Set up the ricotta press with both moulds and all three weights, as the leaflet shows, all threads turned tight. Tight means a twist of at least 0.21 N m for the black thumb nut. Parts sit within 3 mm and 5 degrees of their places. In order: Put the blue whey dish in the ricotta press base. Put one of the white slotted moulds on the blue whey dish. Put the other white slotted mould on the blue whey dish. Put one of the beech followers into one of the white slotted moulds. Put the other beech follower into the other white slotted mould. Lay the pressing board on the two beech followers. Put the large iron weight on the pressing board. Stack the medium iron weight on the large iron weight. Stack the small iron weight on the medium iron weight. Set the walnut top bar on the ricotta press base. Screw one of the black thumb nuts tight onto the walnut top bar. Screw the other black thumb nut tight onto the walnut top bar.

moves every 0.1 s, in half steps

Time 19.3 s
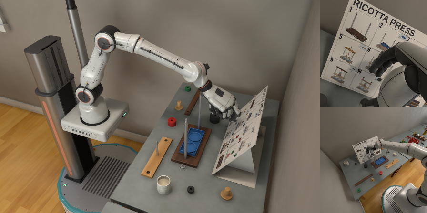C539 R568725514510598516588499452070t521520676i534612678m509612678r486557593l469556584e434635541

R548474586513506491500
R545476589513506491500
R541480591512506492500
R542484593513506491500
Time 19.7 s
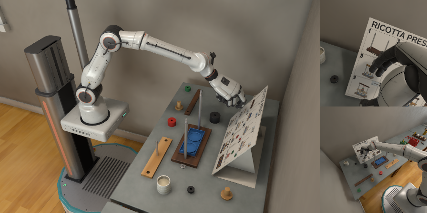C539 R578720531515596523586499449072t521520677i534613678m509613678r486557594l470556585e438636545

R545490589513506491500
R549496585513506491500
R558502585513508491500
R565512577513508491500
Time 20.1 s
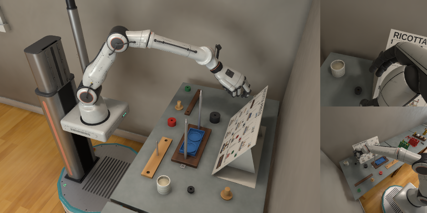C539 R591719554523592532582499443072t521520677i534613678m509613678r486557594l470556585e445640550

R572520567512508489500
R577526555512508489500
R581532549512510489500
R584542538514510488500
